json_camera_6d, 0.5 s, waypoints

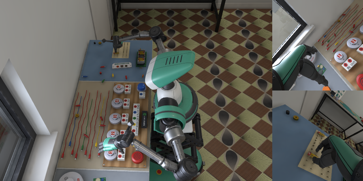R -171 -344 2279, -5 63 77, 6 -77 64, 9, tips 14 30 124, 15 64 125, 6 43 74, -10 40 66, -22 39 59. L -129 322 1456, 3 64 77, 95 22 -22, 96, tips 15 12 123, 21 -106 124, 4 -106 125, -13 -107 122, -28 -104 102. Base. Camera 1563, -4 -64 -77
{"right": {"position": [-0.171, -0.344, 2.279], "rotation": [-0.997, -0.077, -0.004, 0.057, -0.770, 0.635], "gripper": 0.009, "thumb": [0.014, 0.030, 0.124], "index": [0.015, 0.064, 0.125], "middle": [0.006, 0.043, 0.074], "ring": [-0.010, 0.040, 0.066], "little": [-0.022, 0.039, 0.059]}, "left": {"position": [-0.129, 0.322, 1.456], "rotation": [0.309, -0.735, 0.604, 0.950, 0.216, -0.224], "gripper": 0.096, "thumb": [0.015, 0.012, 0.123], "index": [0.021, -0.106, 0.124], "middle": [0.004, -0.106, 0.125], "ring": [-0.013, -0.107, 0.122], "little": [-0.028, -0.104, 0.102]}, "base": [0.000, 0.000, 0.000]}

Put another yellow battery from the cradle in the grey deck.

{"right": {"position": [-0.170, -0.328, 2.300], "rotation": [-0.997, -0.076, -0.003, 0.057, -0.770, 0.635], "gripper": 0.009, "thumb": [0.015, 0.030, 0.124], "index": [0.015, 0.063, 0.125], "middle": [0.006, 0.043, 0.073], "ring": [-0.010, 0.040, 0.066], "little": [-0.021, 0.039, 0.059]}, "left": {"position": [-0.129, 0.322, 1.456], "rotation": [0.309, -0.735, 0.603, 0.950, 0.216, -0.224], "gripper": 0.096, "thumb": [0.015, 0.012, 0.123], "index": [0.021, -0.106, 0.124], "middle": [0.004, -0.106, 0.125], "ring": [-0.013, -0.107, 0.122], "little": [-0.028, -0.104, 0.102]}, "base": [0.000, 0.000, 0.000]}
